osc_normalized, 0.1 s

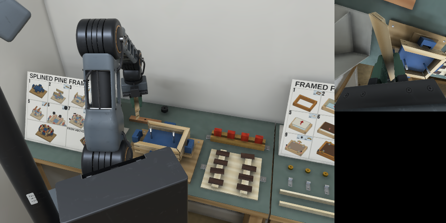R 417 -184 196, 1 -1 -100, -25 -97 0, 17. Base. Camera -520 39 882, 74 -28 -61, -38 -92 -4

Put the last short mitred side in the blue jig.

[-0.133, 0.031, -0.010, 0.004, -0.004, -0.168, 1.00, 0.000, 0.000, 0.000]
